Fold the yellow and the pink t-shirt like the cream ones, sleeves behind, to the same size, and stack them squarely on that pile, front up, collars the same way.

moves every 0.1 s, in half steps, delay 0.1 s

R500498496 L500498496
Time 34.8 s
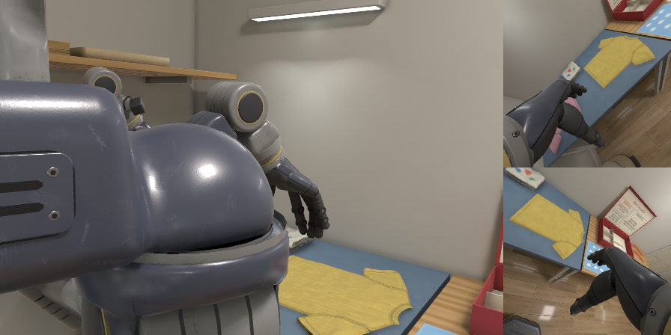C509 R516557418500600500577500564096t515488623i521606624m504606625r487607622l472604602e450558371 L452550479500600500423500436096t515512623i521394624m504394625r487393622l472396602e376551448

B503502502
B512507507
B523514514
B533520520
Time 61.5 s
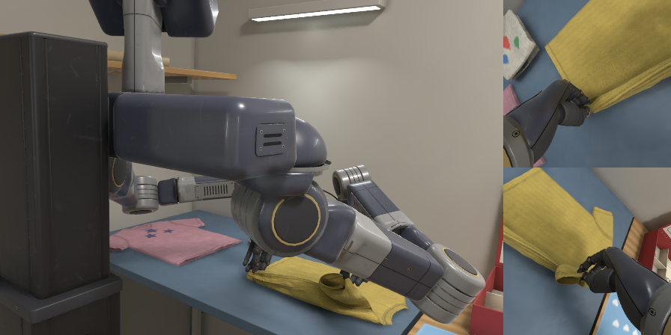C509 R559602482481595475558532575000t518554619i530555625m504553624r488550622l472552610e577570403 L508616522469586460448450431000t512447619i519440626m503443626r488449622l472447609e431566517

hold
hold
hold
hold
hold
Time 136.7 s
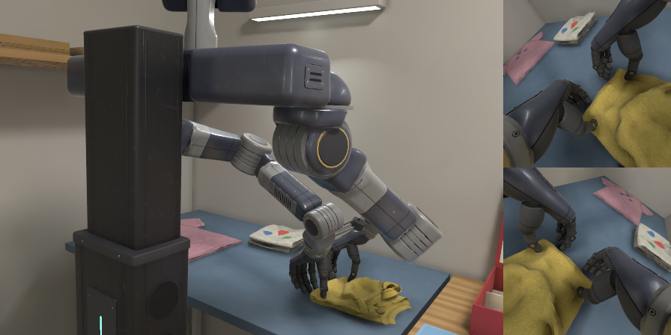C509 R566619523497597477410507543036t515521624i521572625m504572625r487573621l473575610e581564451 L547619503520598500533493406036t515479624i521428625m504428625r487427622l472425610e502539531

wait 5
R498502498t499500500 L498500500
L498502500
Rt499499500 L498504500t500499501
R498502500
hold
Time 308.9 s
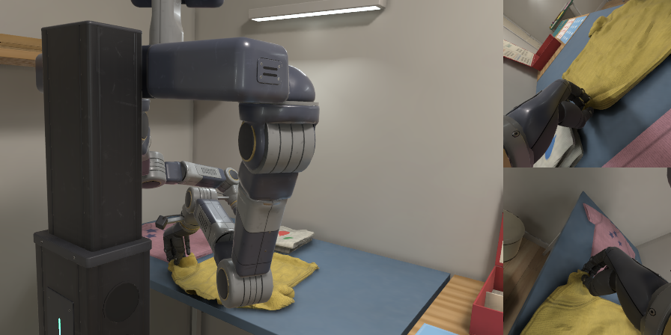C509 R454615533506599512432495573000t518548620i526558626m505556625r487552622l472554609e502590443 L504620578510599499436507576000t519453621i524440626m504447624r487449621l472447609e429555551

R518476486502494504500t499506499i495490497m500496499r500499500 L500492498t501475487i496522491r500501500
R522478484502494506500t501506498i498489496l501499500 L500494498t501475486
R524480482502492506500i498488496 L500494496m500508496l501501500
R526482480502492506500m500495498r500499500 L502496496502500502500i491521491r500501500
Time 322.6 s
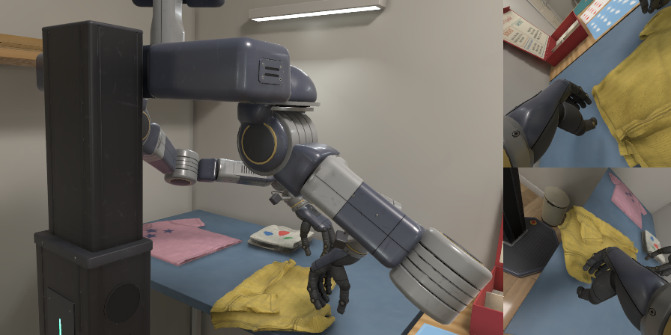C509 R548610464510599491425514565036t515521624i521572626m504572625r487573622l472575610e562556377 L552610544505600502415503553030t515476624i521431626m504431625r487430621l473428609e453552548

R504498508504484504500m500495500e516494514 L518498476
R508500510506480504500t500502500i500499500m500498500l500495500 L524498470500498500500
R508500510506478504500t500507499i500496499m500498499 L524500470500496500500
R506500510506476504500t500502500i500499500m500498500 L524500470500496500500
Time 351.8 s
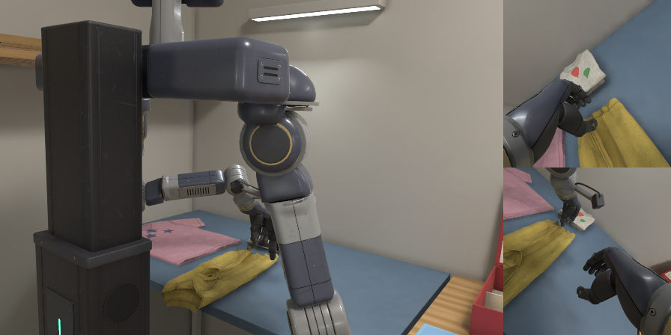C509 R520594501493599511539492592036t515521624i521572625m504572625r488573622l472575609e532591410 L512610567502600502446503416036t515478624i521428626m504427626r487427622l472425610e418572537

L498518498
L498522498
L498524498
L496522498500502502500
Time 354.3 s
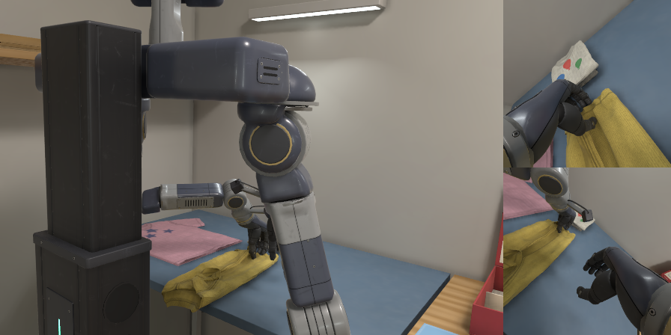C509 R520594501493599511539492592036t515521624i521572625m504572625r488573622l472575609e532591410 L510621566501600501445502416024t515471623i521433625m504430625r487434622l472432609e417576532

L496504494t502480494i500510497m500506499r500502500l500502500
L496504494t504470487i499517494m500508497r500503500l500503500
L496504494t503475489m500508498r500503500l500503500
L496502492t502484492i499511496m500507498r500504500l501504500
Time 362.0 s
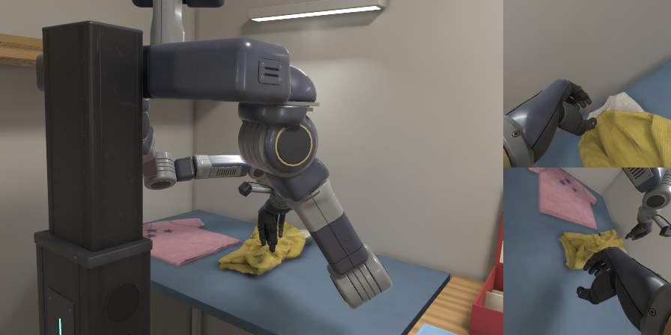C509 R515596521507600498462504593036t515521624i521572625m504572625r488573622l472575609e555579437 L529593610516597519434525429033t515477624i521429625m504429625r487428622l472427609e431554551

R488506524496470494500 L428470490494530506500
R488508524496470494500 L428476490492530508500e438478504
R490508526498470494500 L430480490492530508500
R490510524498470494500 L436486488494532506500
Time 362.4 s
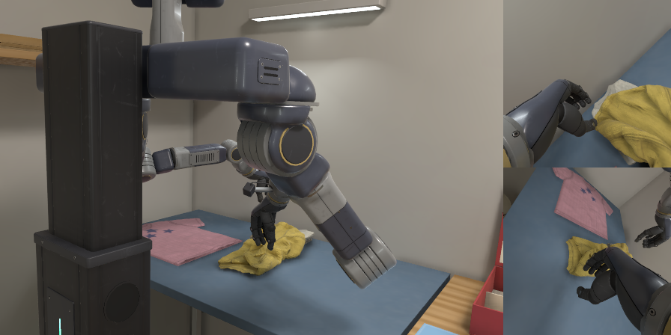C509 R513598527512599497444509583036t515521624i521572625m504572625r488573622l472575609e558573446 L515588608514598511419518444034t515478624i521428625m504428625r487428622l472426609e416551552

R488510522496470494500 L442492486494532506500
R488510524496470494500 L450496486496530506500
R488512524496470494500e502470540 L454498484498532504500
R488516522496476494500 L456500484498532504500
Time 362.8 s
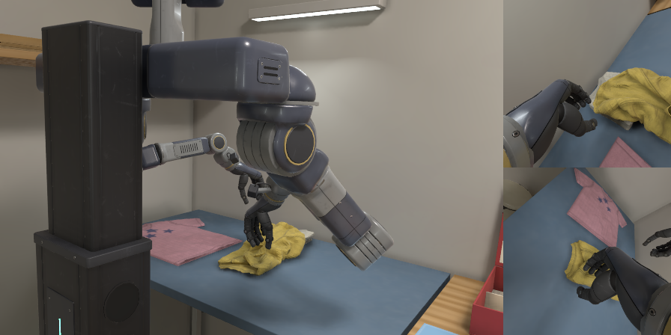C509 R511600533517598498427515567036t515521624i521572625m504572625r488573622l472575609e558567455 L503587605512599505408513464034t515478624i521428625m504428625r487428622l472426609e409551550

R488520520498482496500 L458502484500532504500
R488534520500490498500 L462502482500532504500
R490546518 L466504482500530504500
R490548516 L470506484500526502500
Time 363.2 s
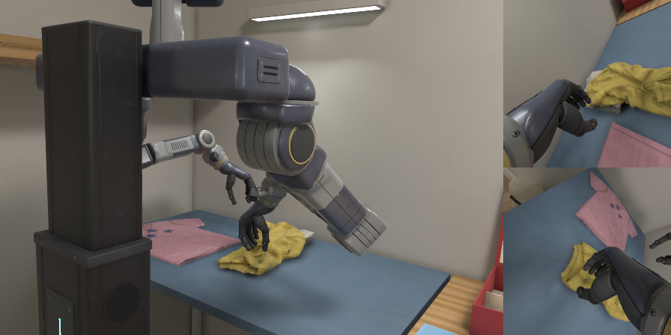C509 R508607538521598498420518558036t515521624i521572625m504572625r488573622l472575609e555566460 L494587602511599502401511488034t515478624i521428625m504428625r487428622l472426609e406552548

R492544512 L476506486498524502500e500494504
R494534508 L484504488498518502500e500492504
R496522506 L490502490500512502500
R498510502
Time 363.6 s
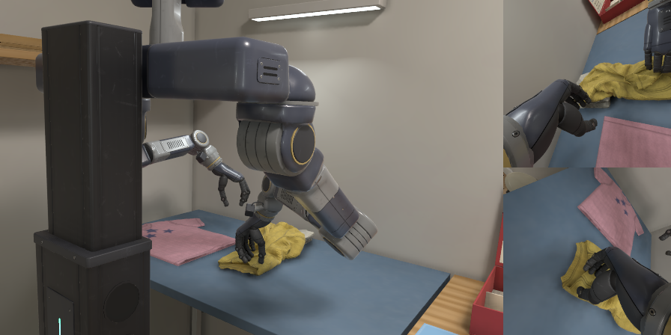C509 R506616541520598498420518558036t515521624i521572625m504572625r488573622l472575609e552568461 L489589600510600499401510504034t515478624i521428625m504428625r487428622l472426609e406551548

hold
L500498496
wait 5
L502498496
hold
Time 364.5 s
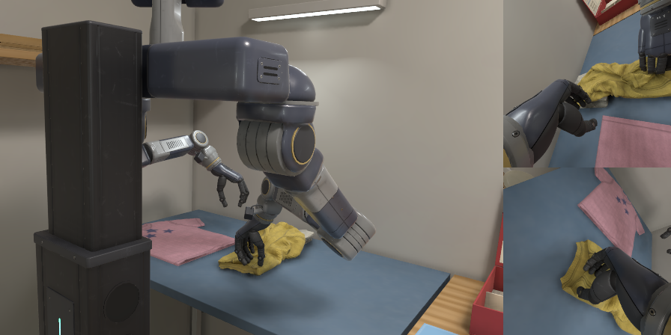C509 R506617541520598498421518558036t515521624i521572625m504572625r488573622l472575609e552568461 L488589599509600499401509505034t515478624i521428625m504428625r487428622l472426609e406551548

hold
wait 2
R502500496
R502502496
hold
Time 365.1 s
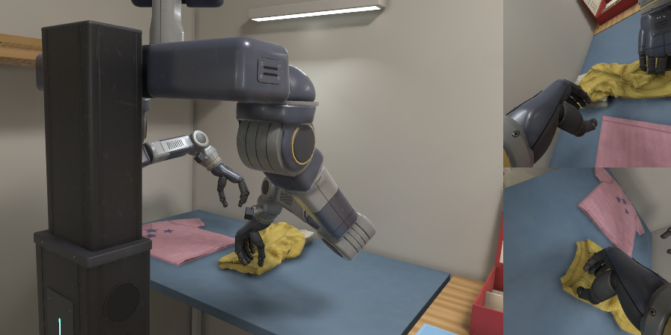C509 R506617541520598498421518558036t515521624i521572625m504572625r488573622l472575609e552568460 L489589599509600499401509505034t515478624i521428625m504428625r487428622l472426609e406551548

R500502498
R500504498
hold
R502502496
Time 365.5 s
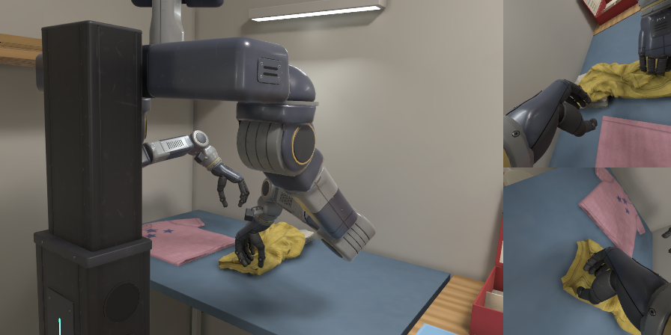C509 R506618541520598498421518558036t515521624i521572625m504572625r488573622l472575609e552569460 L488589599509600499401509505034t515478624i521428625m504428625r487428622l472426609e406551548

R500502494
R496502490
R490502482
R486502474
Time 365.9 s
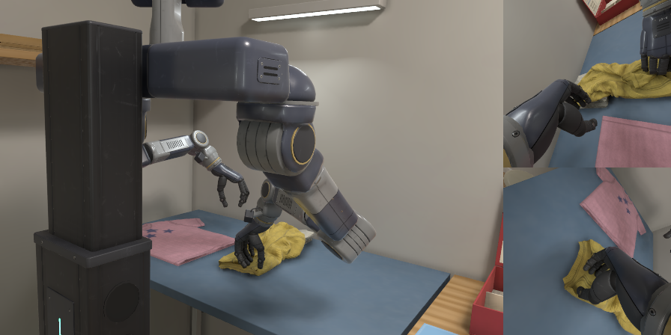C509 R505619539520598498420518558036t515521624i521572625m504572625r488573622l472575609e552570459 L489589599509600499401509505034t515478624i521428625m504428625r487428622l472426609e406551548

R482502468
R480504462
R478504460
R476502458
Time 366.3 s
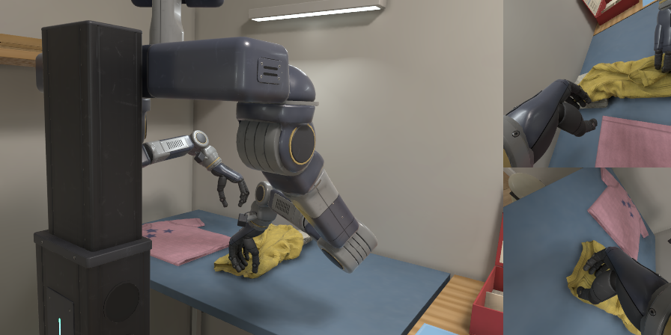C509 R501619532520598499421517558036t515521624i521572625m504572625r488573621l472575609e552573454 L488589599509600499401509505034t515478624i521428625m504428625r487428622l472426609e406551548

R476504458
R476506460
R476506458m500501501
R476506456i501501501m500502501
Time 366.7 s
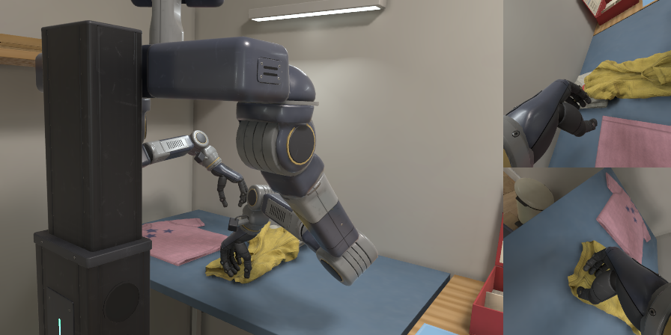C509 R496620523520598499421517558035t515521624i520571625m504571625r488573621l472575609e550577448 L488589599509600499401509505034t515478624i521428625m504428625r487428622l472426609e406551548

R476506456
R476506456i501502501
R476508456i501503501
R476508456m501503501
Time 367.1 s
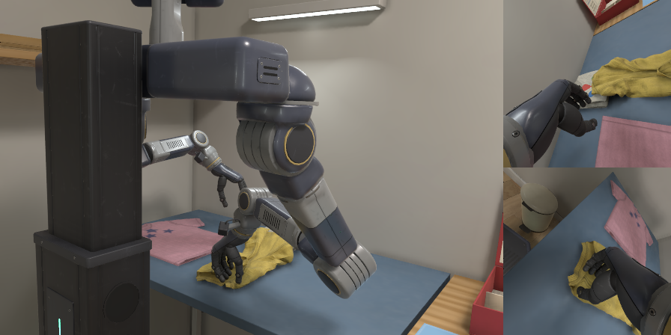C509 R490620514520598499421516559035t515521624i521570625m504571625r488573621l472575609e548581442 L488589599509600499401509505034t515478624i521428625m504428625r487428622l472426609e406551548

R476508456i501504501
R476508456
R474508456i501504500
R476508456i501505500
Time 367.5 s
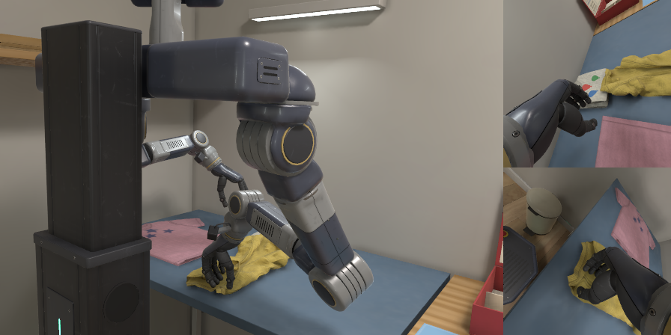C509 R485620506520598499421516559035t515521624i521571625m504572625r488573621l472575609e545585437 L489589599509600499401509505034t515478624i521428625m504428625r487428622l472426609e406551548

R478508460
R480508464
R484508470m500503501
R488506476i500503501
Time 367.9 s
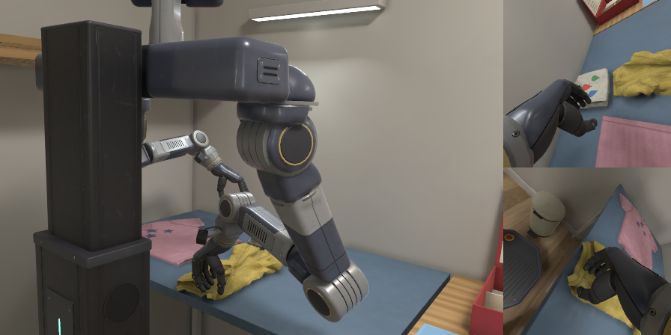C509 R480620499520598499421516559036t515521624i521573625m504572625r488573621l472575609e543587432 L488589599509600499401509505034t515478624i521428625m504428625r487428622l472426609e406551548

R494506484m499503501
R498506490i500502501
Rm500502501
hold
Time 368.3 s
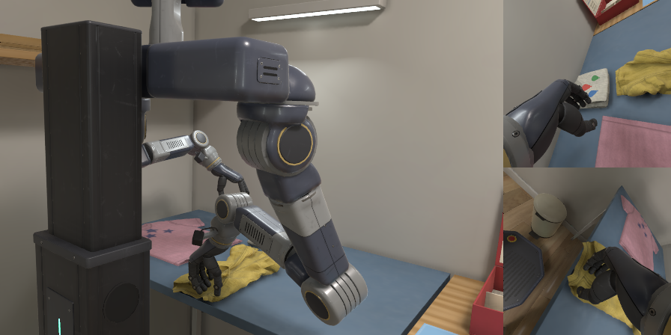C509 R479619497520598499421517558037t515521624i521573625m504573626r488573621l472575609e542587431 L488589599509600499401509505034t515478624i521428625m504428625r487428622l472426609e406551548

Ri501501500m500501501
Rm500501501
hold
Ri500501500 L502498494500502500500t500508500i500493500m500492500r500492500l500492500
L506498488500506500500t500511500i500489500m500489500r500489500l500489500
Ri500500501m501501501 L510500480500510500500
L516500474500514500500
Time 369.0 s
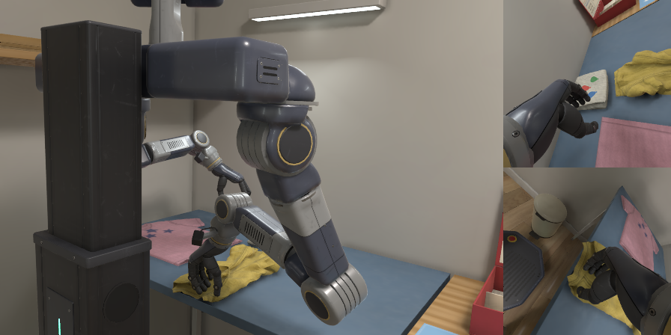C509 R479620497520598499421517558037t515521624i521573625m504573626r488573621l472575609e542587431 L490589597509600499401509509053t515487625i521419625m504419626r487418622l472417609e406551549

L520502466500518500500
L522502462502522500500
Rm500501500 L524504458502524502500
Ri500500499 L526504456500524502500
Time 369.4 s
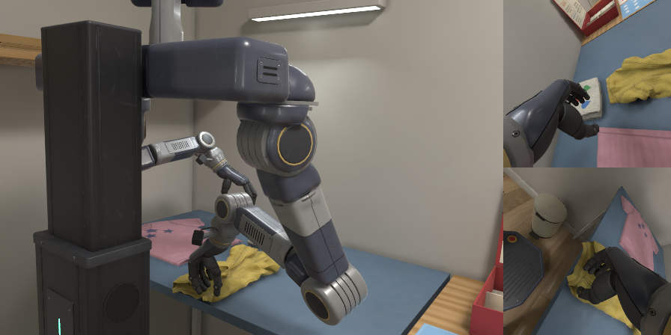C509 R479619497520598499421517558036t515521624i521573626m504572626r488573621l472575609e542587431 L495590589508600498404509525056t515489624i521418625m504418626r487417622l472416609e410552549

L526506454500524500500e518498506
L526508454500524500500
L524508454500524500500
L524508454500526500500
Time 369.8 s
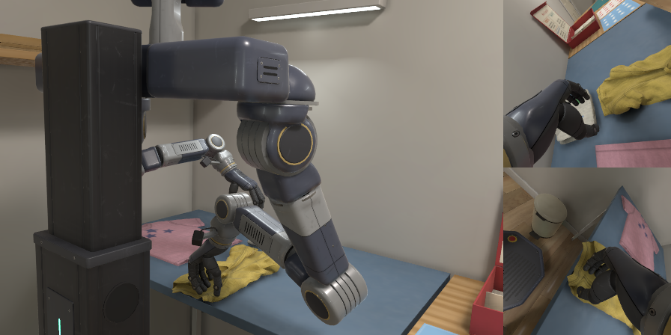C509 R479620497520598499421517558036t515521624i521572625m504572625r488573621l472575609e542587431 L500592579508600497410508543056t515489624i521418625m504418626r487417622l472416609e414553550

L526508454500526500500
L526510454500524500500
Rm500502501 L524510454500524500500
L524510454500524500500e526498506
